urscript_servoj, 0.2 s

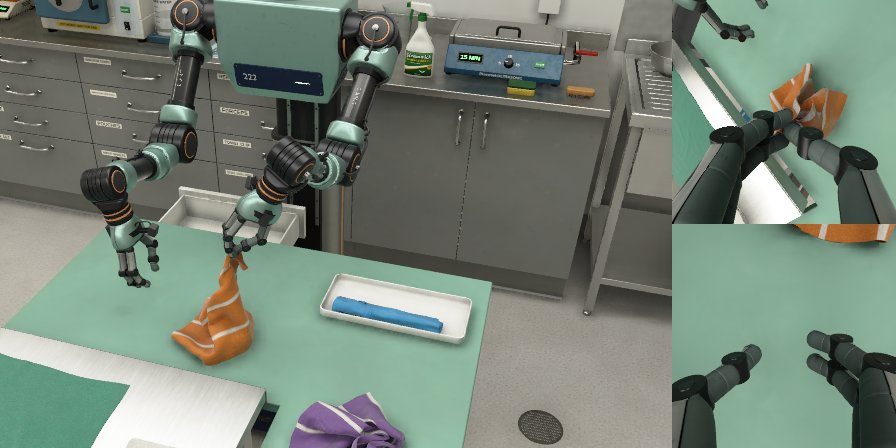R joints 36 -3 70 13 -108 6, 586 -154 920, -5 26 -96, 100 0 -5, 40, tips 0 -29 146, 12 28 146, -12 28 147. L joints 42 -6 81 26 -111 -37, 621 78 1059, 13 -49 -86, -57 67 -47, 0, tips 0 8 144, 12 1 146, -12 -2 145. Torso joints 780. Base. Camera 1689 589 1884, -81 -23 -55, -28 96 1
servoj([0.6263, -0.0508, 1.2290, 0.2339, -1.8828, 0.1086]) # right
rq_move(174) # right
set_thumb([0.000, -0.029, 0.146]) # right
set_index([0.012, 0.028, 0.146]) # right
set_middle([-0.012, 0.028, 0.147]) # right
servoj([0.7390, -0.1092, 1.4113, 0.4570, -1.9321, -0.6427]) # left
rq_move(255) # left
set_thumb([0.000, 0.008, 0.144]) # left
set_index([0.012, 0.001, 0.146]) # left
set_middle([-0.012, -0.002, 0.145]) # left
set_torso([0.780])
set_base([0.000, 0.000, 0.0000])

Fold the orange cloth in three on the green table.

rq_move(173) # right
servoj([0.7559, -0.0796, 1.4443, 0.5759, -1.9224, -0.5617]) # left
set_thumb([0.000, -0.013, 0.131]) # left
set_index([0.012, 0.019, 0.135]) # left
set_middle([-0.012, 0.014, 0.136]) # left
set_base([0.000, 0.000, -0.0004])
